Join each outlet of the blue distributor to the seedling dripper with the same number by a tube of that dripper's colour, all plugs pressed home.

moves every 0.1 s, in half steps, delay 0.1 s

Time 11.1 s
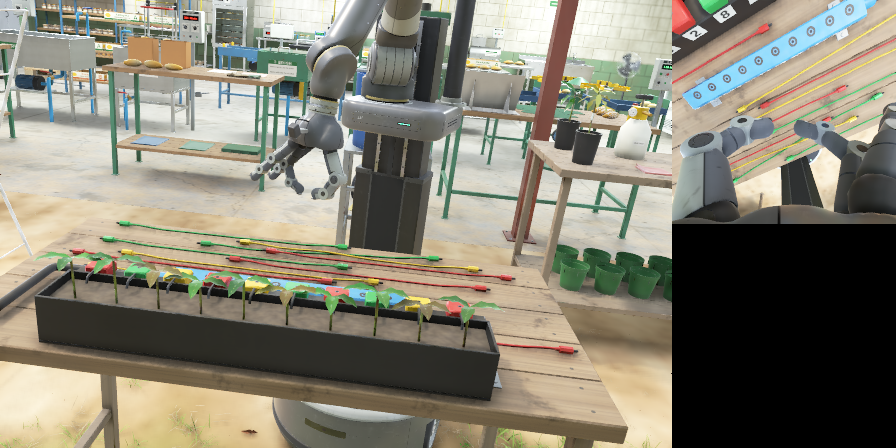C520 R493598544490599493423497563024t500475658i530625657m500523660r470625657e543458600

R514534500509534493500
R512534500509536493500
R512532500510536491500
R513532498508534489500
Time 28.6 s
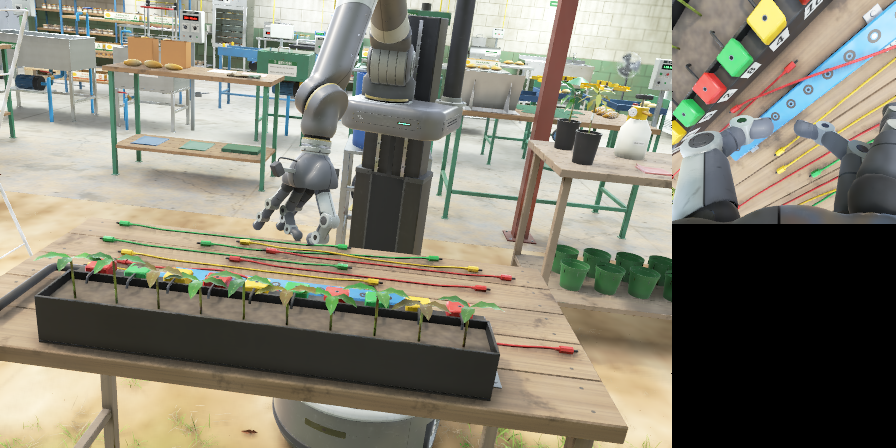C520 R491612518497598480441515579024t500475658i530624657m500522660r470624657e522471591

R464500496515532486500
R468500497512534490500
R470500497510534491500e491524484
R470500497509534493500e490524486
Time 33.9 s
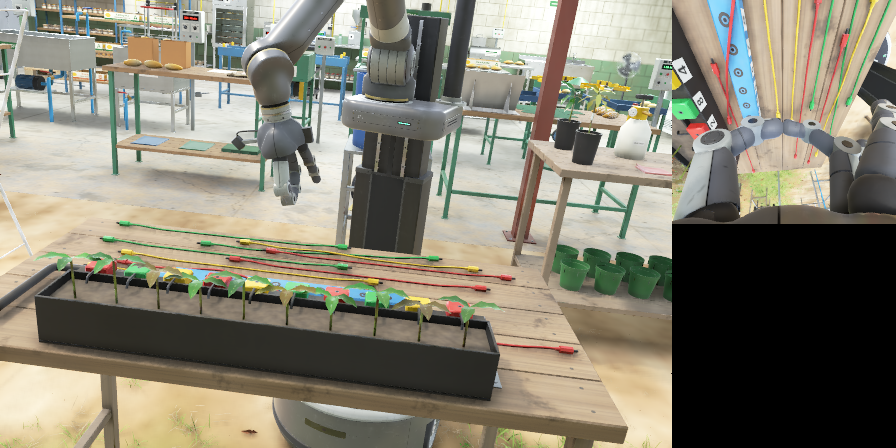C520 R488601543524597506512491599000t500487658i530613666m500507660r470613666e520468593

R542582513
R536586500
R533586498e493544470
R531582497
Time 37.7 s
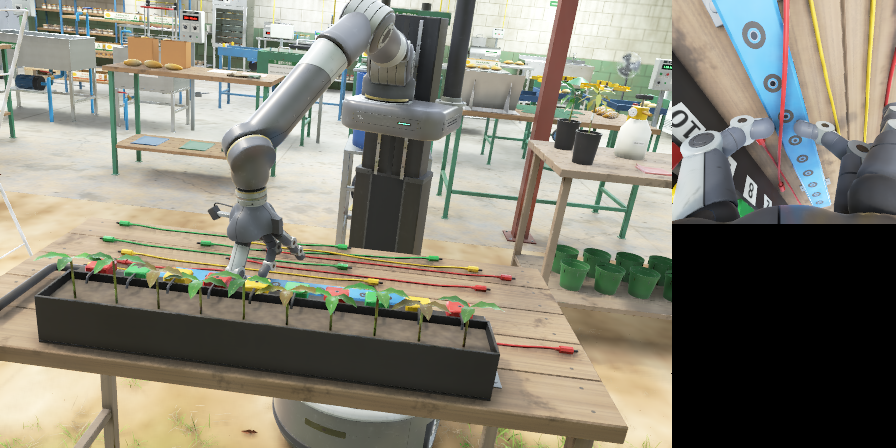C520 R471636517509599506546491588024t500476657i530624657m500522660r470624657e517508573

hold
Rt500504500m500495500
R500500500
Rt500504500m500495500
Rt500504500m500495500
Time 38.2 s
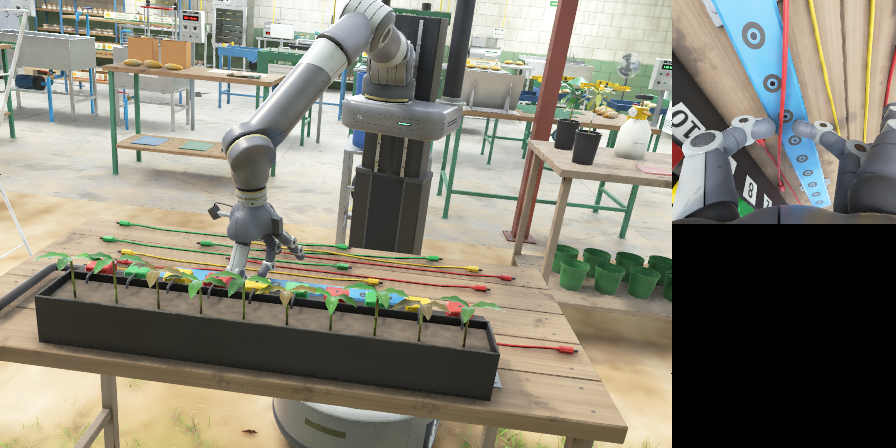C520 R471636517509599505546491588017t500478657i530624657m500518660r470624657e517508573

Rm500495500
Rt500503500m500495500
Rt500504500m500495500
Rt500504500m500495500
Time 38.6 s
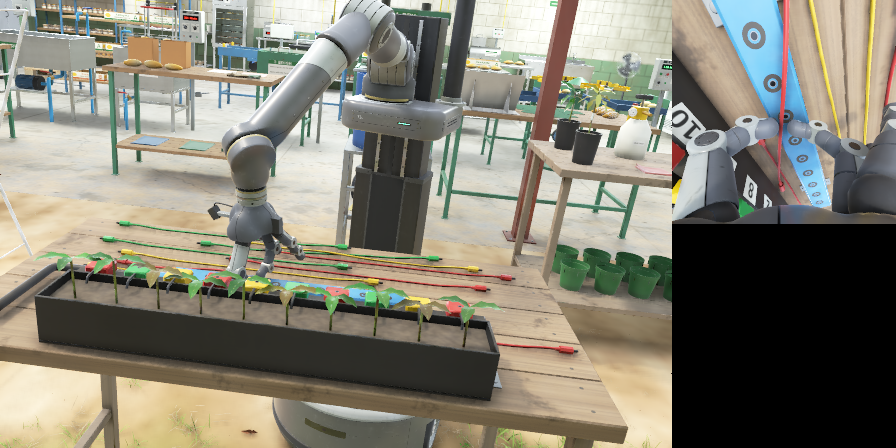C520 R471636517509599505546491588008t500482658i530624657m500513660r470624657e517508573

Rt500504500m500495500
Rt500504500m500495500
Rt500504500m500495500
Rt500505500m500494500
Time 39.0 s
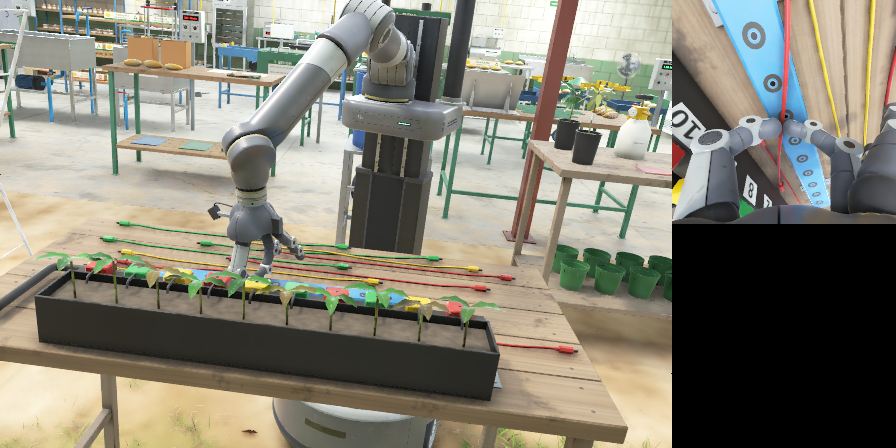C520 R471636517509599505546491588000t500485658i530624657m500508661r470624657e517508573

Rt500501499m500497499
Rt500504497i500498502m500494496r500498502
Rt500507496i500494505m500489493r500494505
Rt500509495i500493506m500486492r500493506
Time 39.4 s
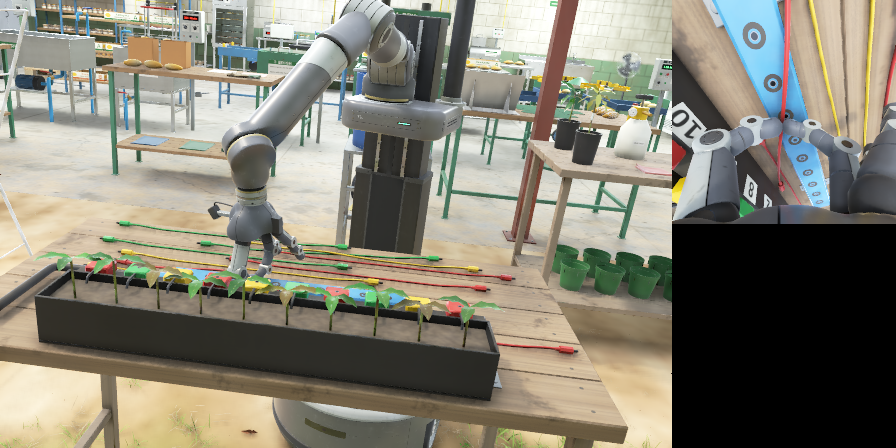C520 R471636517509599505546491588000t500486659i530624658m500507661r470624658e517508573

Ri500492506r500492506
Ri500492506r500492506
Ri500492506m500486491r500492506
Ri500492505r500492505
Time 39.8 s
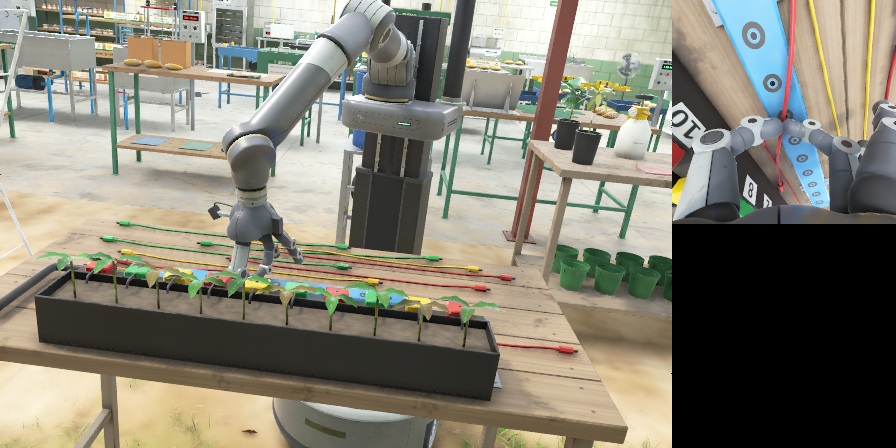C520 R471636517509599505546491588000t500487659i530614665m500507662r470614665e517508573

Ri500492505r500492505
Ri500492505r500492505
R500498500i500492505r500492505
R500494500i500492504r500492504
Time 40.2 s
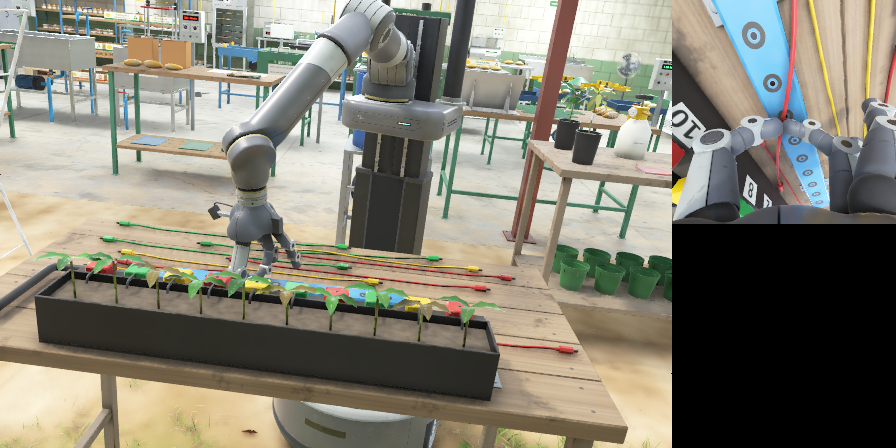C520 R471636517509599505546491588000t500487659i530604672m500507662r470604672e517507573

R500480500i500493503r500493503
R500460502i500495502r500495502
R499442504i500497502r500497502
R501428506498496498500i500498501r500498501
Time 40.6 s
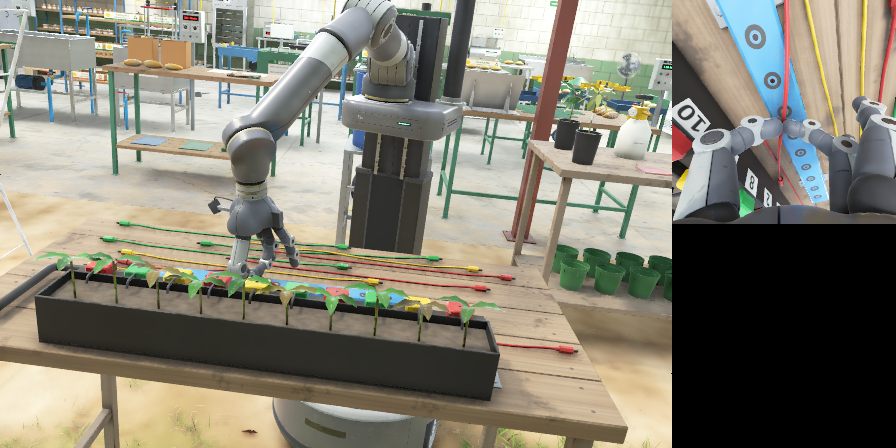C520 R471630518508599505546491588000t500487659i530596675m500507662r470596675e518502574

R503420507499492496500
R501418506499488494500
R501420506499484492500
R503420509498482489500
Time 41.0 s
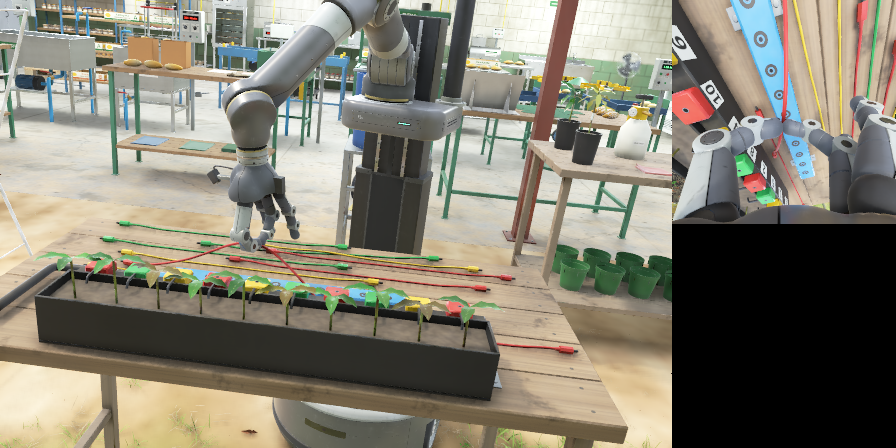C520 R471613519511599504539492592000t500486659i530595676m500507662r470595676e518490579

R509424518498482489500
R521432534498480487500
R536448549500478488500
R548472563500478488500
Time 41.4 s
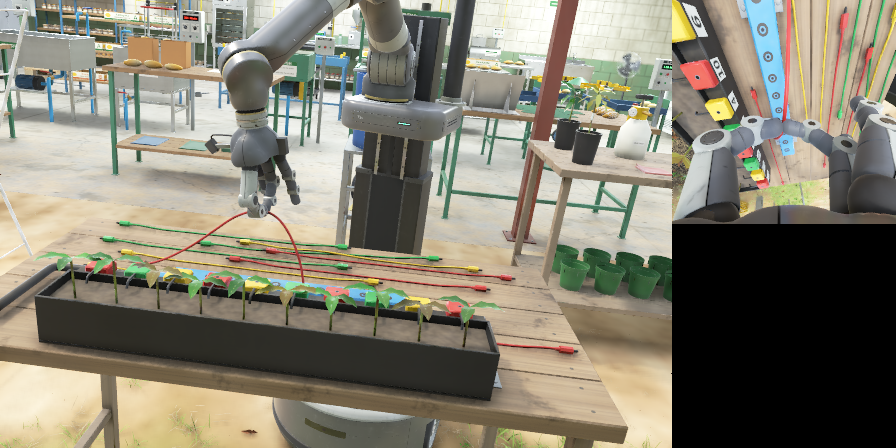C520 R474597525519598504525491597000t500486659i530595676m500507662r470595676e518477587

R557492571500480488500
R557502571501484492500e510454536
R550506561501490494500
R538506549
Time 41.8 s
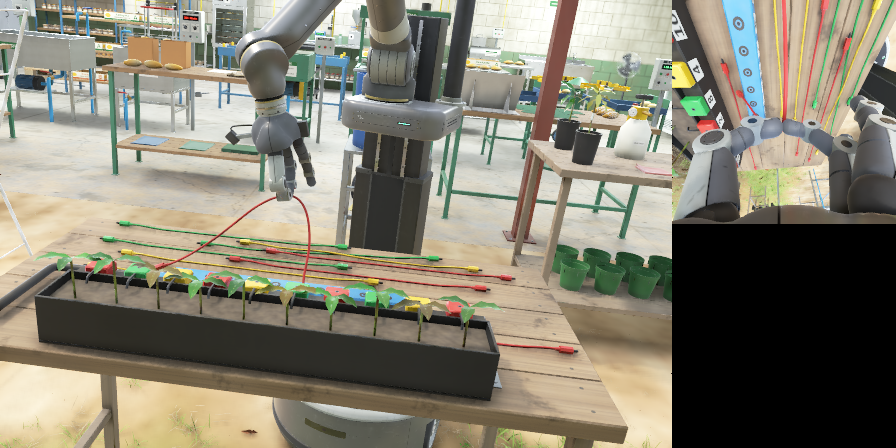C520 R486595539524597507511490599000t500486659i530595676m500507662r470595676e521467595

R525504531502500498500
R512500514
R503500505
hold
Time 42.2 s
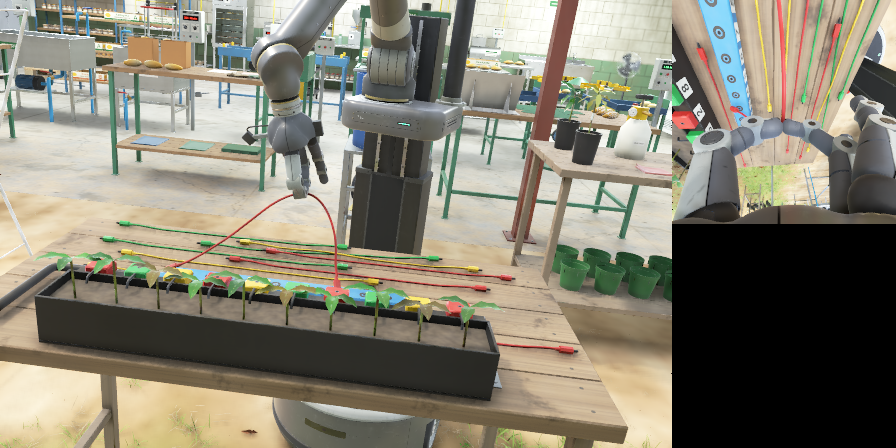C520 R491596545525597507510490599000t500486659i530595676m500507662r470595676e523464597

hold
hold
hold
hold
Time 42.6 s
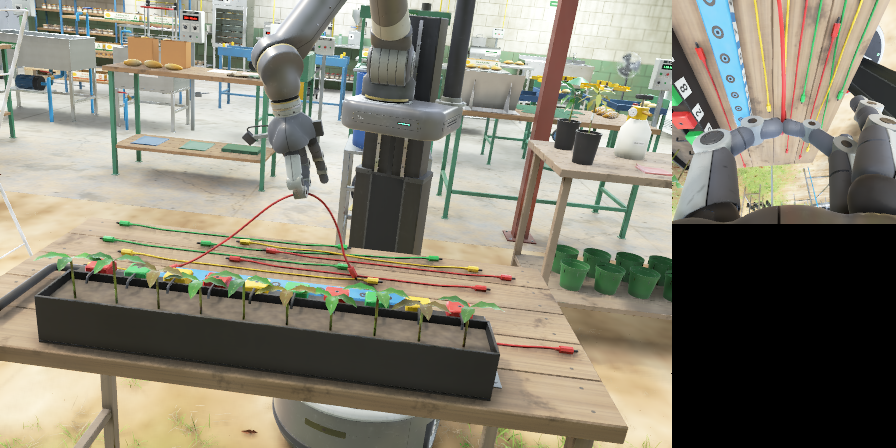C520 R491596545525596508510490599000t500486659i530595676m500507662r470595676e523464597

hold
hold
hold
hold
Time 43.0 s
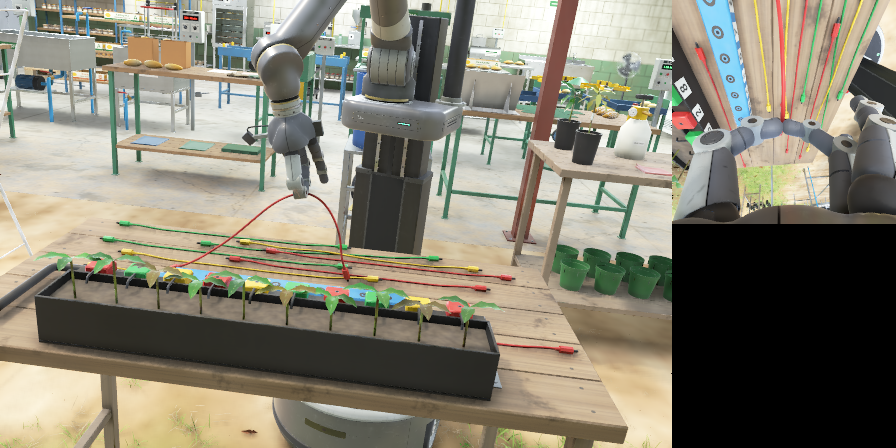C520 R491596545525596508510489599000t500486659i530595676m500507662r470595676e523464597

hold
hold
hold
hold
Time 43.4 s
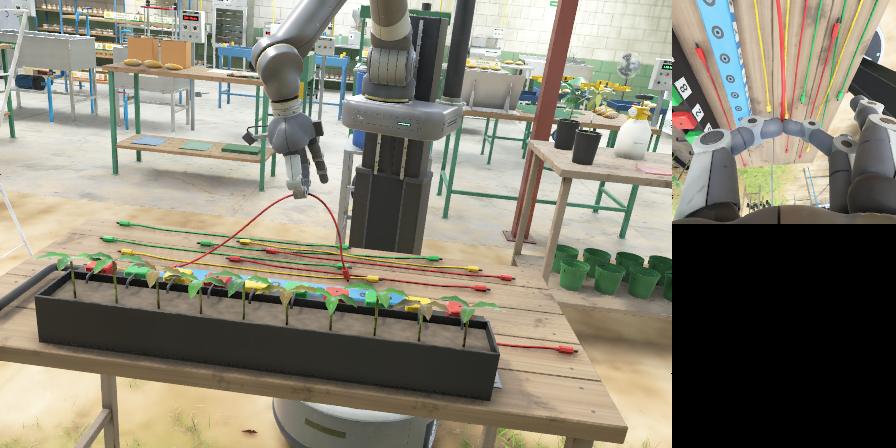C520 R491596545525596508510489599000t500486659i530595676m500507662r470595676e523464597

hold
R504498501
R525488498
R548476494
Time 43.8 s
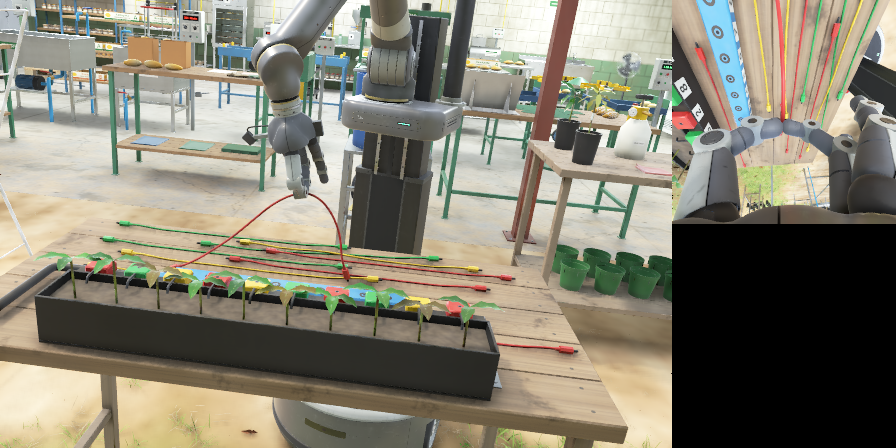C520 R492595545525596508510489599000t500486659i530595676m500507662r470595676e524463597

R562468492
R568466493
R570464492
R570470492
